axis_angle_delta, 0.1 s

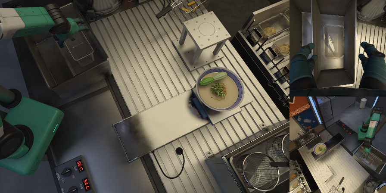R 84 506 232, -24 38 -89, 60 78 17, 120, tips 18 -68 147, 18 68 147, -18 68 147, -18 -68 146. Camera 575 75 991, -10 32 -94, 94 34 1

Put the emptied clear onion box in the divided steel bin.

position: 0.0 0.0 2.1; rotation: -0.53 0.83 0.19 0.1; gripper: 12.0; thumb: 0.0 0.0 0.0; index: 0.0 0.0 0.0; middle: 0.0 0.0 -0.1; ring: 0.0 0.0 0.0
